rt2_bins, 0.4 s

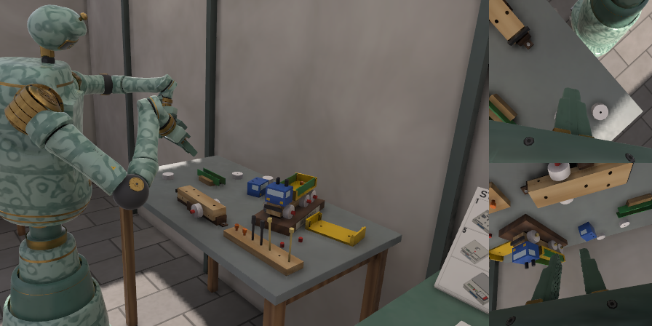R 477 -38 261, 62 32 -72, -41 91 5, 26. L 396 327 222, -16 -30 -94, -87 50 -1, 0. Base. Camera 313 -1375 658, 24 92 -31, 97 -24 4

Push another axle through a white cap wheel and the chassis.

0 175 90 108 154 134 124 195 128 128 128 128 128 128 255 128 128 128
